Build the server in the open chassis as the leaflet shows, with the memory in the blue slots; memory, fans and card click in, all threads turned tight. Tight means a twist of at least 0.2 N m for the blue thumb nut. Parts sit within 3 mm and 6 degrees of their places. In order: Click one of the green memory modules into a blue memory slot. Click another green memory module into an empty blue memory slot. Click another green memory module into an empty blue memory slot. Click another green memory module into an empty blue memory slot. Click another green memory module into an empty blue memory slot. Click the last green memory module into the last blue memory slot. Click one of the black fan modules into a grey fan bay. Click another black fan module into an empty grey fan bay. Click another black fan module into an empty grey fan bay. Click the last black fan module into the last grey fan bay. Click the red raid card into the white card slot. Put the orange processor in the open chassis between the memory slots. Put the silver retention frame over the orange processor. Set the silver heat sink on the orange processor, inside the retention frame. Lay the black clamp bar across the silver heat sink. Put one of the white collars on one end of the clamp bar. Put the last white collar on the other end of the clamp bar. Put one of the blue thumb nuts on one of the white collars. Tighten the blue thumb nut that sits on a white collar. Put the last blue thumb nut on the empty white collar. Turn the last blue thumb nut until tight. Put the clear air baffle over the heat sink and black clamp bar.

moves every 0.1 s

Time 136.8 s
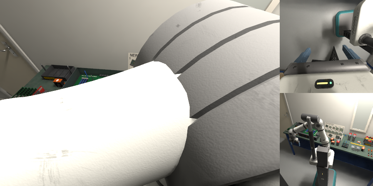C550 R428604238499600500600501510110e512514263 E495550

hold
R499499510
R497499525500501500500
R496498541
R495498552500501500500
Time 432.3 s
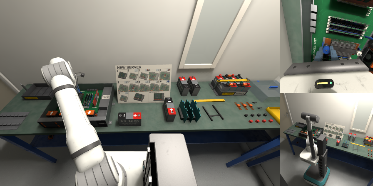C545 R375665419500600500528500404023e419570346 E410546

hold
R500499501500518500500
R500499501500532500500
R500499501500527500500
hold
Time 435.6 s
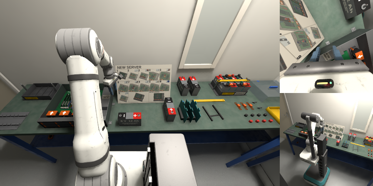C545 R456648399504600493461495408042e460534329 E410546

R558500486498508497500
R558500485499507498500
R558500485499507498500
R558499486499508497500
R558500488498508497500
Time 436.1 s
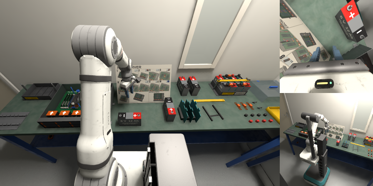C545 R486648391507599490449494414042e472531326 E410546

R558500489499507498500
R560500491499507498500
R560499493499508497500
R559500497499508497500
R559500500499507497500
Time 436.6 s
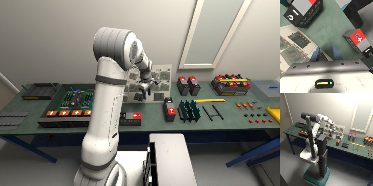C545 R516647387508599487438495422042e486533325 E410546

R559500503499507497500
R559500506499508497500
R559500510499508497500
R559500512499507497500
R558500514499507497500
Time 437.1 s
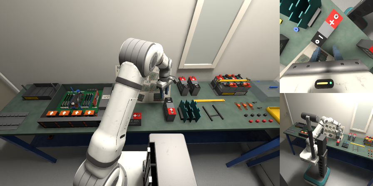C545 R546647390510598483428496431042e500543330 E410546

R557500516499507497500
R557501518500507497500
R556503518500507497500
R554511517500506498500
R549521515500506498500
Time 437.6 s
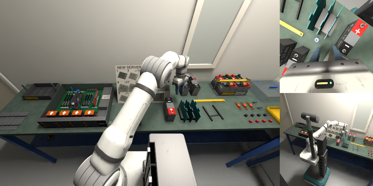C545 R575649398512597481420498441042e516563339 E410546

R538536512500504498500
R525545508500503498500
R512545504
R504536502
R500520501
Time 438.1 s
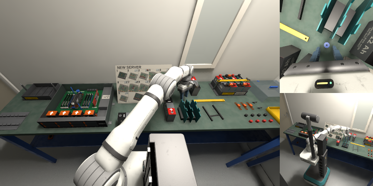C545 R587668401513597480417499445042e524584344 E410546

R499508500
hold
hold
hold
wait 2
R500499499497500498500
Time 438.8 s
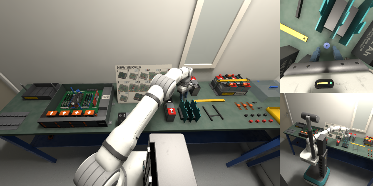C545 R587670402513597480417500444042e524585344 E410546

R501498498494499496500
R501498497492499495500
R501498497493499495500
R500499498496499496500
hold
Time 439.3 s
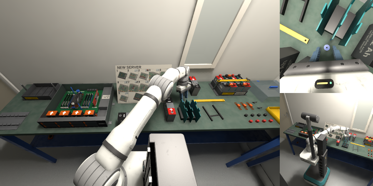C545 R587670400520593471418500443042e522588346 E410546

hold
hold
hold
R500500500
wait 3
R500511499
R500522499
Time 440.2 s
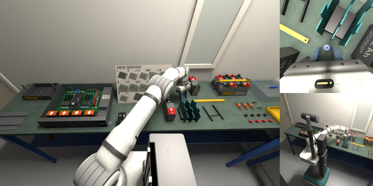C545 R587671400521593471418500443042e523588347 E410546

R500528499
R500522500
R500514500
R500507501499500501500
hold
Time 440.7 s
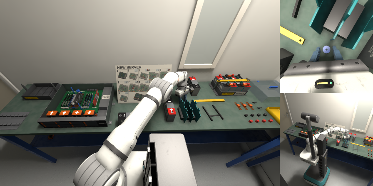C545 R588680400521594472418501443042e524592347 E410546

hold
hold
R499501500498500500479
hold
hold
hold
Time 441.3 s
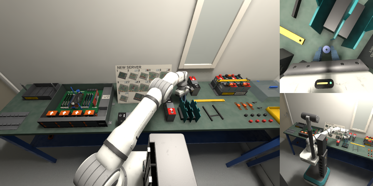C545 R588680400521594472417501444026e524593347 E410546

hold
hold
R499501500498499501495
hold
hold
hold
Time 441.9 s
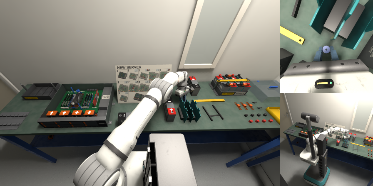C545 R588680400520594472418501443025e524593347 E410546

hold
hold
R499486501499500500500
R499470501
R500453501
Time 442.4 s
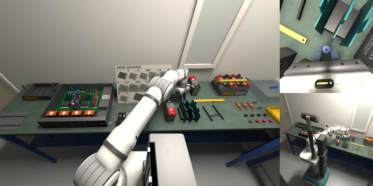C545 R587672400520593471418500443025e523590347 E410546

R499446499
R498442499
R494444497500498501500
R480455491500493503500
R464469483500488505500
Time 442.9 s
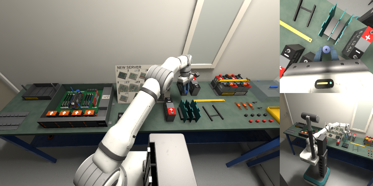C545 R582647398520594472422498438025e519573342 E410546

R452484477501484506500
R448494475501482506500
R447500475501482507500
R446501475501482507500
R446500476502482506500
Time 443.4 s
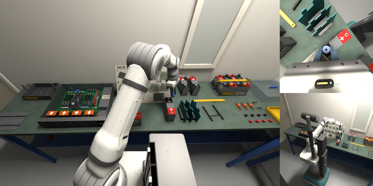C545 R556645386518597481445493417025e504545330 E410546

R446500477502482506500
R446500480501481506500
R445500482501481505500
R445500485502481504500
R445500488502481504500
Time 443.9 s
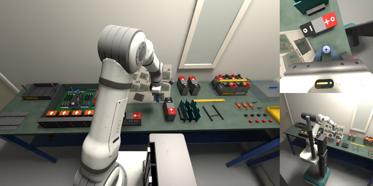C545 R528645377515598490477493403025e490530319 E410546

R445500491502481505500
R445500494502481504500
R444500497502481503500
R444500499502481503500
R444500502502481503500
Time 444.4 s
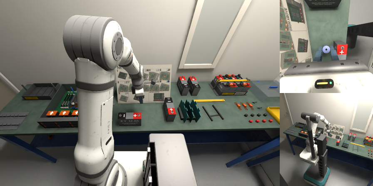C545 R500645375512599498511496401025e477524311 E410546

R444499503503481503500
R443500505503480502500
R444500506503480502500
R444500507503481501500
R444499506503481501500
